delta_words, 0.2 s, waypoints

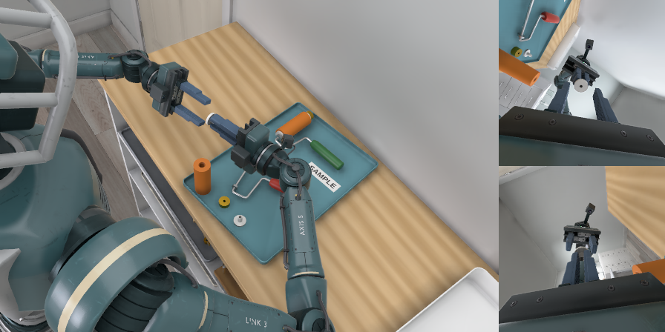R -27 720 635, -77 0 64, -3 100 -3, 10. L -64 719 669, 77 0 -64, 24 -93 29, 44. Base. Camera 908, 5 81 59, 100 -6 0

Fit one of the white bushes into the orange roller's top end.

R right 0 tipaway 0 close 2 L right 13 near 13 tipaway 0 B500500500
